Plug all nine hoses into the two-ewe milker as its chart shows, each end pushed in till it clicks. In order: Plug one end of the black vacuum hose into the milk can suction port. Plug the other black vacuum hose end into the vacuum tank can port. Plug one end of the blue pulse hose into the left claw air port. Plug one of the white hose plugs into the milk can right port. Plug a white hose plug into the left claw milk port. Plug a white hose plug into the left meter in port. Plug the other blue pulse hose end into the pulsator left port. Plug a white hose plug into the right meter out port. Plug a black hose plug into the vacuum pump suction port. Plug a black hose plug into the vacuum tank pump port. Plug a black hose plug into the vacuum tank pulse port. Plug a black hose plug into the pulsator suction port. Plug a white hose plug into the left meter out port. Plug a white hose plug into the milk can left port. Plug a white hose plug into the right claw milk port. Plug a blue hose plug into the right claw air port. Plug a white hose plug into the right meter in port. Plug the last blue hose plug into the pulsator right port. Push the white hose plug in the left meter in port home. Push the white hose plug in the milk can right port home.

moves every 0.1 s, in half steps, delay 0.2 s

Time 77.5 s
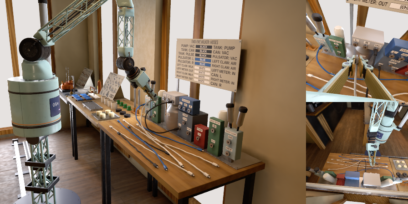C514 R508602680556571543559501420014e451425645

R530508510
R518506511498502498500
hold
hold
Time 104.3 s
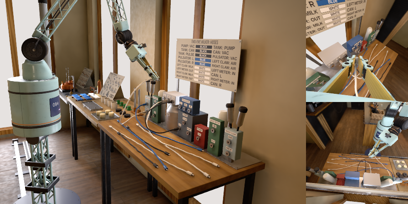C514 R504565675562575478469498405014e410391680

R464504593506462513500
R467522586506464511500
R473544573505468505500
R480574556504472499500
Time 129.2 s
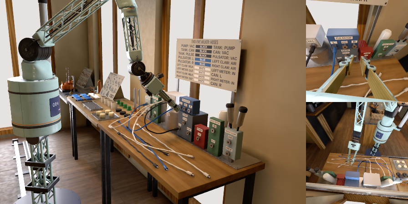C514 R539607621570570515520501402028e453433615

R529562427496538501500
R528570433496538501500
R529576437496538501500
R530576443496538501500
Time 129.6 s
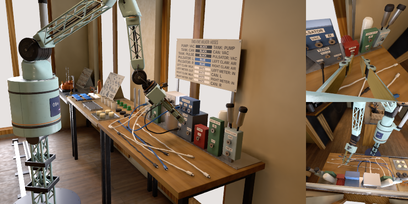C514 R545620604571571497494502400028e460445613

R527572449494536501500
R520564458494532501500
R516552469496526499500
R513538480496520499500
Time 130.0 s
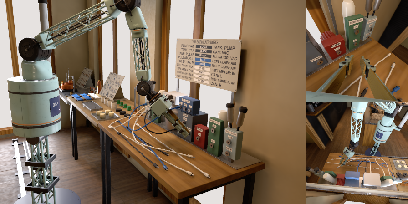C514 R551636593567571481471501404028e468460615

R510526486496514501500
R503514495498508500500
hold
hold
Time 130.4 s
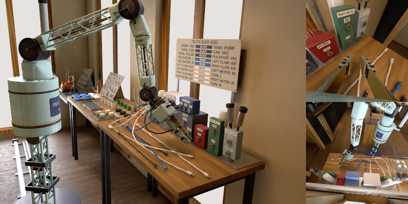C514 R552642589565571473462500408028e472467617

hold
R502518488
R504534475
R505546467500502500500
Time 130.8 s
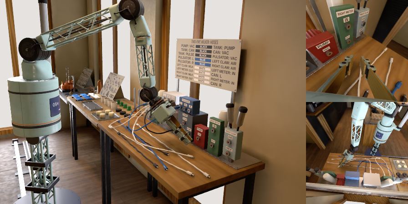C514 R552643588565571473461500408028e472468617

R503548467
R504546475
R508542485
R507530493
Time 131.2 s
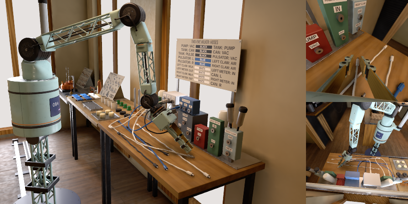C514 R554653582565571472461500408028e474478611

R504522497
R502512498
hold
R502500500500502500490
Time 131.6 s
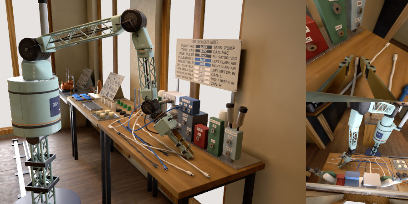C514 R555659581565571472461500408028e476483610

R500500500500502500472
R500500500
hold
hold
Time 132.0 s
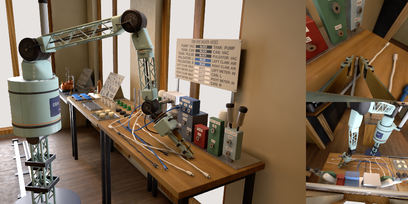C514 R555658581565571472460500408014e476483611

hold
hold
hold
R494474503500498500500
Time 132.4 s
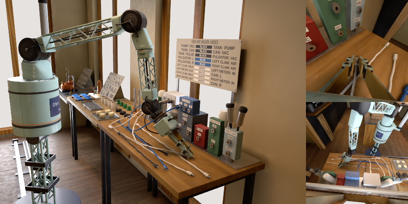C514 R555659581565571472460500408014e476483611

R493450505500494500500
R504440499500482502500
R527446492500470502500
R545452487502464502500
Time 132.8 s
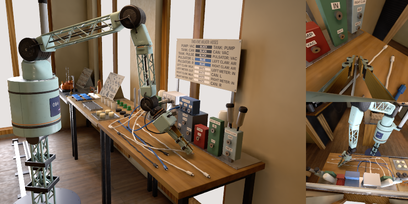C514 R555650581566570474465499406014e473475609

R552456486504460499500
R545476487504460499500
R531494489504460499500
R519502493504462497500
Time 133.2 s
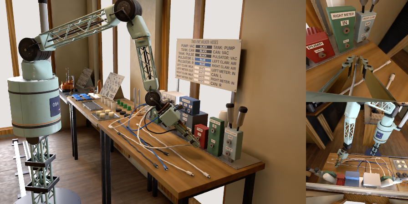C514 R565642578570571492491498400014e468470598

R512506496504462497500
R508506497504462497500
R506506499504462499500
R504506497502462500500
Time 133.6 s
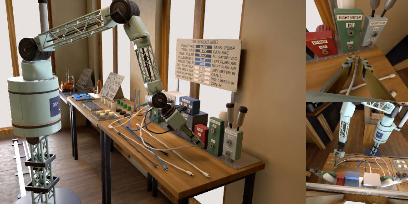C514 R568642578569571512518499402014e465475587

R504506499502462500500
R506508501502466500500
R513510506502472500500
R520510509502484498500
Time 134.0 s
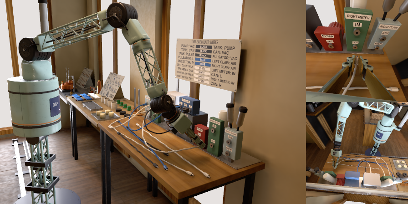C514 R569644578563571530544499410014e463481579

R522512513500494498500
R518508509
hold
R502498500500500500500
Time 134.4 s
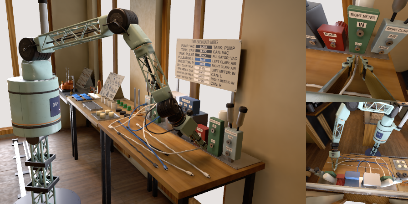C514 R573646580561571535551500414014e465487578

hold
hold
hold
hold
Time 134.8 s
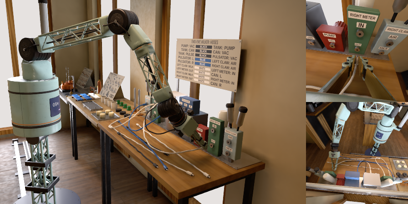C514 R574646580561571535550500414014e465487579

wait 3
R514498512503500495500
R526496522505502491500
R525500520
R516500514
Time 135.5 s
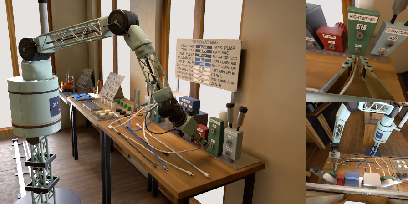C514 R577645582563569536550500413014e466488580

R513502508
R513502508
R518502509
R520498511
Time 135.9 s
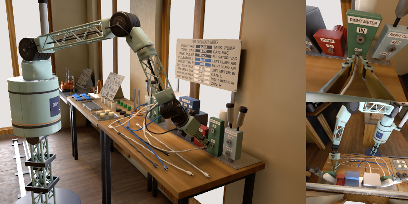C514 R580646585564568536550500413014e467490582

R522500513
R522500513
R522500511
R513500506
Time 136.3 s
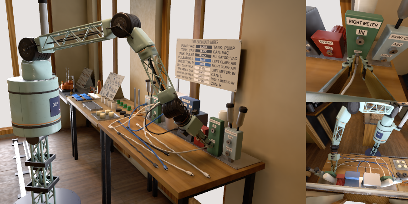C514 R582646586563569536550500413014e468491583

R504498501
R497498496
R495498497
R495498497502498500500
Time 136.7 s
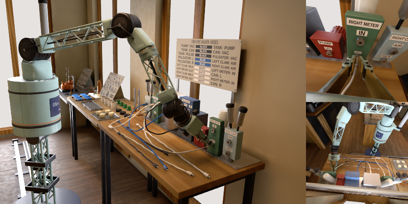C514 R582646587564568536549499413014e468491583

hold
R496498499
hold
hold
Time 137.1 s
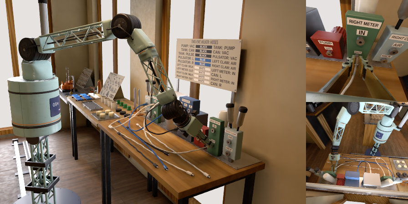C514 R582646586565567537550500413014e468491583

hold
R495498497500500500514
hold
hold
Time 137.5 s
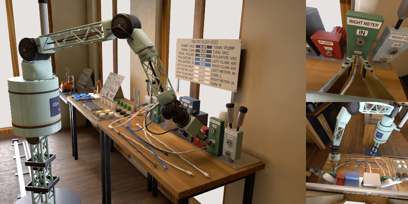C514 R582646586565567537549499413014e468491583

hold
R498500500
R480488489
R460474478500502500500
